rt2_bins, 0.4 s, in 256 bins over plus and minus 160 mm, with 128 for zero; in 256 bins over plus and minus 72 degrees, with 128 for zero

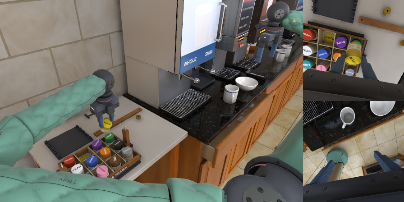R 508 -538 328, 0 0 -100, 0 -100 0, 110. L 717 251 156, 11 2 -99, 17 -98 0, 42. Base. Camera 6 503 717, 70 -48 -53, -58 -82 -2

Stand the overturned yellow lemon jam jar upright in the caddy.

0 128 128 128 128 128 128 0 138 201 113 120 170 127 180 128 128 128
